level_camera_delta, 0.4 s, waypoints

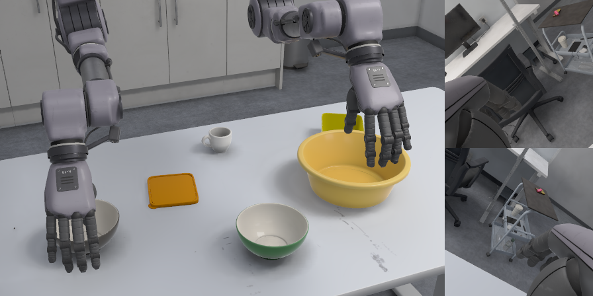R -228 629 777, 0 100 0, 22 0 -98, 96, tips 15 -12 123, 26 105 124, 5 106 125, -16 106 122, -40 102 103. L 246 506 896, 0 100 0, -23 0 97, 96, tips 15 12 123, 26 -105 124, 5 -106 125, -16 -106 122, -40 -102 103. Base. Camera 801, 0 50 87, 100 0 0

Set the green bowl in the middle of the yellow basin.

R500500500t500500500 L487527508505479507482t500486501i499512501m500514500r501514500l502509504 B500500500
